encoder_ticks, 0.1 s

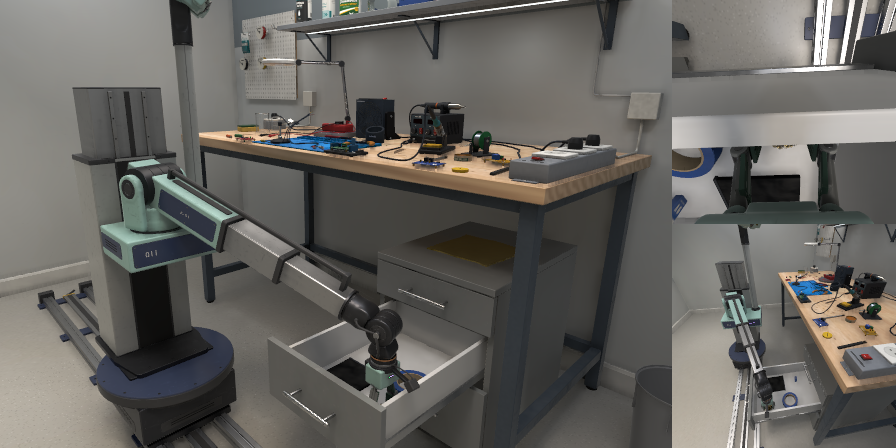R joints -18 70 166 167 0 -70 18, 760 229 32, 0 0 -100, 0 -100 0, 51. Torso joints 351. Camera 1416 -524 796, -71 65 -27, 67 74 0
1844,2846,166,167,2049,1250,2248,51,351

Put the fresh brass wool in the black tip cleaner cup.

1844,2847,166,167,2049,1249,2248,34,351
